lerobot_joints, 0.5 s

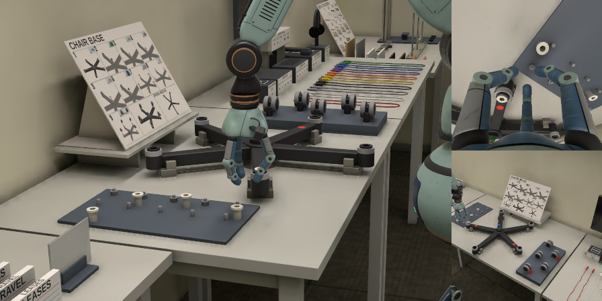R joints -14 30 115 -4 27 10, 416 112 86, 1 0 -100, 99 14 1, 33, tips 0 -24 146, 21 12 147, -21 13 146. Torso joints 285. Base. Camera -82 1537 582, 34 -90 -28, -94 -35 -2
{"j1.pos": -14.5, "j2.pos": 30.2, "j3.pos": 115.2, "j4.pos": -4.5, "j5.pos": 27.1, "j6.pos": 10.4, "grip.pos": 23, "thumb_x.pos": 0.0, "thumb_y.pos": -24.5, "thumb_z.pos": 146.5, "index_x.pos": 21.1, "index_y.pos": 12.1, "index_z.pos": 146.9, "middle_x.pos": -20.8, "middle_y.pos": 12.9, "middle_z.pos": 146.3, "t1.pos": 285.2, "forward.pos": 0.0, "left.pos": 0.0, "turn_left.pos": 0.0}

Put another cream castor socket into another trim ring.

{"j1.pos": -19.9, "j2.pos": 35.5, "j3.pos": 111.1, "j4.pos": -5.4, "j5.pos": 26.6, "j6.pos": -1.6, "grip.pos": 23, "thumb_x.pos": 0.0, "thumb_y.pos": -24.9, "thumb_z.pos": 146.5, "index_x.pos": 21.0, "index_y.pos": 12.1, "index_z.pos": 146.9, "middle_x.pos": -21.5, "middle_y.pos": 13.5, "middle_z.pos": 146.4, "t1.pos": 285.2, "forward.pos": 0.1, "left.pos": -0.1, "turn_left.pos": 0.0}
